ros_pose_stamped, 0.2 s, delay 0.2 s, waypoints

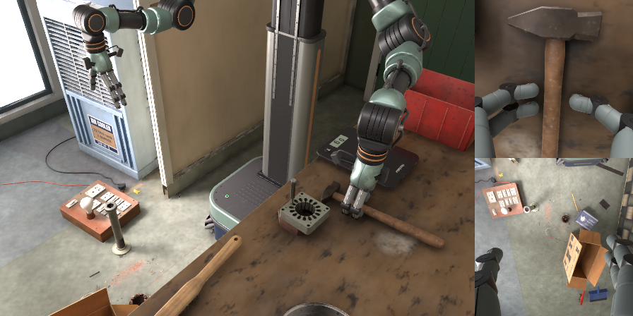R 544 -237 895, 0 0 -100, 0 100 0, 126, tips 0 -75 146, 12 74 147, -12 74 147. L 428 578 857, 0 0 -100, -100 -8 0, 34, tips 0 26 130, 12 -25 131, -12 -25 131. Camera 1131 843 1562, -58 -53 -62, -67 74 -1
right_pose: {position: {x: 0.5440, y: -0.2369, z: 0.8949}, orientation: {x: 0.000, y: -1.000, z: 0.001, w: 0.001}}
right_gripper: {position: 0.1261}
right_thumb: {thumb_x: 0.0000, thumb_y: -0.0749, thumb_z: 0.1456}
right_index: {index_x: 0.0115, index_y: 0.0736, index_z: 0.1467}
right_middle: {middle_x: -0.0115, middle_y: 0.0736, middle_z: 0.1467}
left_pose: {position: {x: 0.4282, y: 0.5785, z: 0.8567}, orientation: {x: 0.735, y: -0.678, z: 0.000, w: 0.000}}
left_gripper: {position: 0.0337}
left_thumb: {thumb_x: 0.0000, thumb_y: 0.0261, thumb_z: 0.1296}
left_index: {index_x: 0.0115, index_y: -0.0248, index_z: 0.1311}
left_middle: {middle_x: -0.0115, middle_y: -0.0246, middle_z: 0.1306}

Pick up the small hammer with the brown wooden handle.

right_pose: {position: {x: 0.5443, y: -0.2372, z: 0.8946}, orientation: {x: 0.000, y: -1.000, z: 0.001, w: 0.000}}
left_pose: {position: {x: 0.4311, y: 0.5415, z: 0.8564}, orientation: {x: 0.735, y: -0.678, z: 0.001, w: 0.001}}
left_gripper: {position: 0.0343}
left_thumb: {thumb_x: 0.0000, thumb_y: 0.0267, thumb_z: 0.1295}
left_index: {index_x: 0.0115, index_y: -0.0249, index_z: 0.1310}
left_middle: {middle_x: -0.0115, middle_y: -0.0247, middle_z: 0.1305}
